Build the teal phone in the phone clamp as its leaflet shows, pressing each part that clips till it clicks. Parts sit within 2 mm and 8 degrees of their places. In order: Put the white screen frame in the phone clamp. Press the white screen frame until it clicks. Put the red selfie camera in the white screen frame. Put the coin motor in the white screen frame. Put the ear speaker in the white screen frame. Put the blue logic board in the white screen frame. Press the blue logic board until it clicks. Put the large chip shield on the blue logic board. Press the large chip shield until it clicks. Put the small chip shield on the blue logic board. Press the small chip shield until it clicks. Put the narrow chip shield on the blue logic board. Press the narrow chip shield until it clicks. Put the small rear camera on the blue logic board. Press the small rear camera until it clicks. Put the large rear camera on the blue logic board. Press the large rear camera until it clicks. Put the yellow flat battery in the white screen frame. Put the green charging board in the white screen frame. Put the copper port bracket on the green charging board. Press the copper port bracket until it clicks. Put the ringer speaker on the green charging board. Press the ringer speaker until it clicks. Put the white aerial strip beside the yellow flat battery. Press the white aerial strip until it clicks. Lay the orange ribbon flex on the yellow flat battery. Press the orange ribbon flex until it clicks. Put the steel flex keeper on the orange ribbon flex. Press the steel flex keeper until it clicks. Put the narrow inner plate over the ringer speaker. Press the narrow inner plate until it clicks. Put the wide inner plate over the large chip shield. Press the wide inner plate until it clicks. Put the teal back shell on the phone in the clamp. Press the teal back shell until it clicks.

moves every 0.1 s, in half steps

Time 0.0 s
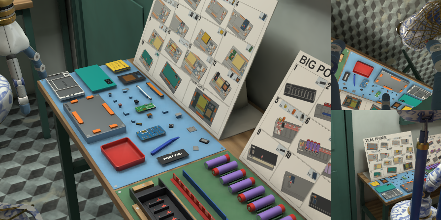C532 R427618456500600500450500586142t500418647i571541647m429541647e348551476

hold
B500497500
B500490500
B500482500
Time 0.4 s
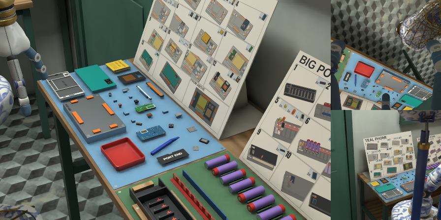C532 R428618453500600499450500586142t500418647i571541647m429541647e349551474

B500473500
B500465500
B500460500
B500456500
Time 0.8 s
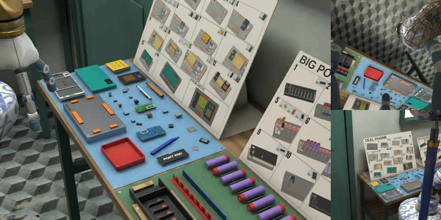C532 R436618440500600499450500586142t500418647i571541647m429541647e356551461

B500454500
B500455500
B500457500
B499462500
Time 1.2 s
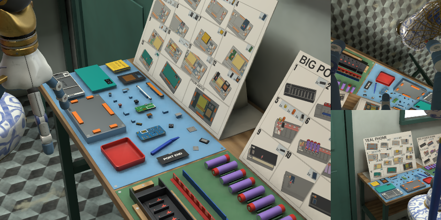C532 R446618423500600500450500586142t500418647i571541647m429541647e366551444

B499469500
B500477500
B500486500
hold
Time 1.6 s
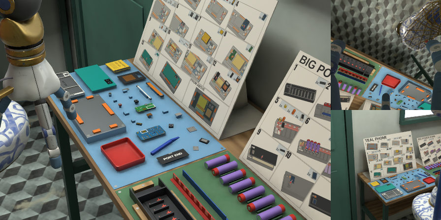C532 R450618415500600500450500586142t500418647i571541647m429541647e371552435

hold
hold
hold
hold
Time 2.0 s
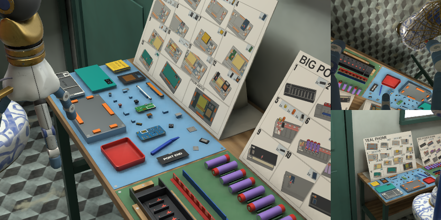C532 R450618415500600500450500586142t500418647i571541647m429541647e371551435

hold
hold
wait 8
R504504522500506500500
R509508551500512500500
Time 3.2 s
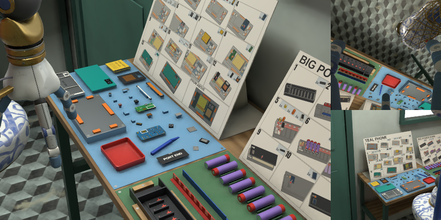C532 R450618417500600500451500587142t500418647i571541647m429541647e371551436

R516512584500514500500
R519518608500518500500
R520520623500520500500
R519520625502518500500
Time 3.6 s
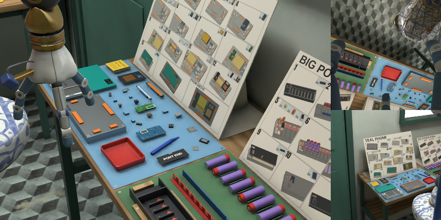C532 R453622439499600499463501593142t500418647i571541647m429541647e374545446

R521520625502518500500
R522520621502518498500
R521520625502518498500
R521520625502518498500
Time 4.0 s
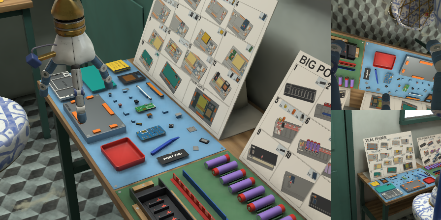C532 R457626462499600499475501597142t500418647i571541647m429541647e381540458

R521522625502518500500
R522520623504520500500
R520518621502520498500e548502527
R519518614502518498500
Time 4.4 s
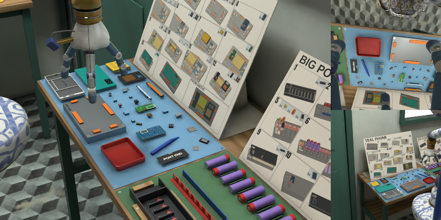C532 R461631489499600499490501599142t500418647i571541647m429541647e391537471

R517516588504514500500
R512512562502512500500
R505504529502508498500
R501500510
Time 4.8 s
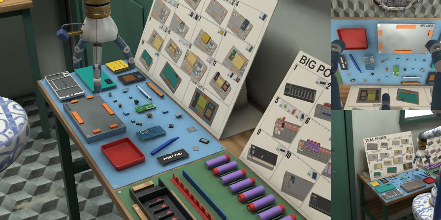C532 R464634506499600499500501600142t500418647i571541647m429541647e399539470

hold
hold
hold
hold
R502500498
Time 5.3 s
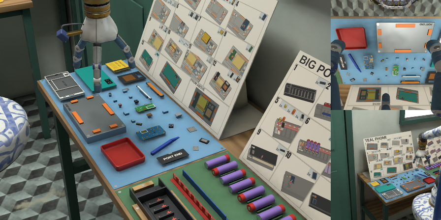C532 R464634506499600500501500600142t500418647i571541647m429541647e399539470

hold
hold
hold
R483500528500518500500t500506500i495497500m505497500
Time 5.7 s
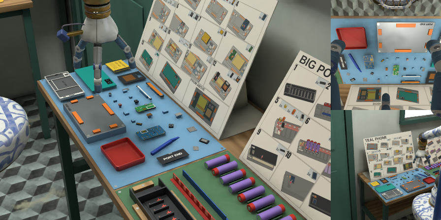C532 R464634507499600500502500600142t500418647i571541647m429541647e399540470

R461500562500538500500t500511500i491495500m509495500
R437496604500552500500t500511500i490494500m510494500e465484567
R418492632500560500500t500503501i496498501m504498501e467488567
R411494646500562500500t500513502i482489503m518489503e491496547
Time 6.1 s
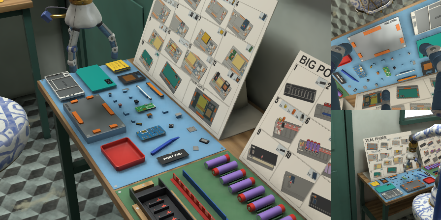C532 R449633530500600499542501591124t500429648i561535648m439535648e393537482

R409498648502564502500t500499499i499499499m501499499e523504530
R411504648502564502500t500499498e551512529
R418522636502560502500t500502500i497499499m503499499e570522541
R442592597504546502500t500500499i503502499m497502499e591536555
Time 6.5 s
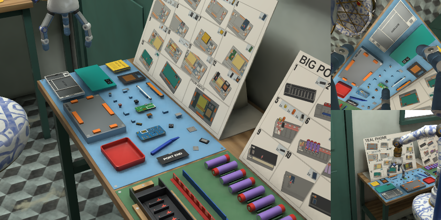C532 R431637560500600498578501563112t500434647i555531647m445531647e402539490

R466666559502532500500t500499500e605554573
R480696536502526500500e627584577
R483644524504516500500t500499500e603578551
R491556509504506498500e545536515
